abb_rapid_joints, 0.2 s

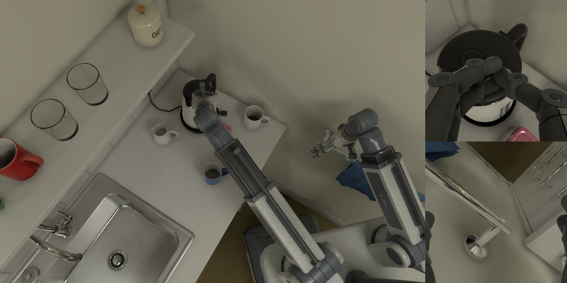R joints -14 114 6 0 -114 -76, 429 -73 1082, 0 0 -100, 0 100 0, 126, tips 0 -75 146, 12 74 147, -12 74 147. L joints 24 107 148 27 -64 56, 733 371 1167, 77 -10 -63, -13 -99 0, 0, tips 0 6 144, 12 -2 146, -12 -3 146. Torso joints 646. Camera 143 467 2137, 37 -8 -93, -23 -97 0
T_ROB_R: MoveAbsJ [-14.3,113.6,6.4,0.0,-113.6,-75.7], vmax, fine, tool0;
T_ROB_R: g_MoveTo 126.1;
T_ROB_R: Set_thumb [0.0,-74.9,145.6];
T_ROB_R: Set_index [11.5,73.6,146.7];
T_ROB_R: Set_middle [-11.5,73.6,146.7];
T_ROB_L: MoveAbsJ [24.4,107.2,148.3,26.9,-63.8,55.6], vmax, fine, tool0;
T_ROB_L: g_MoveTo 0.0;
T_ROB_L: Set_thumb [0.0,6.4,143.8];
T_ROB_L: Set_index [11.5,-2.3,146.0];
T_ROB_L: Set_middle [-11.5,-2.6,145.7];
Set_torso [645.9];

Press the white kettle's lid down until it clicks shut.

T_ROB_L: MoveAbsJ [24.5,105.8,144.0,27.2,-62.7,54.9], vmax, fine, tool0;
T_ROB_L: Set_thumb [0.0,6.8,144.3];
T_ROB_L: Set_index [11.5,-2.5,146.1];
T_ROB_L: Set_middle [-11.5,-2.4,146.4];
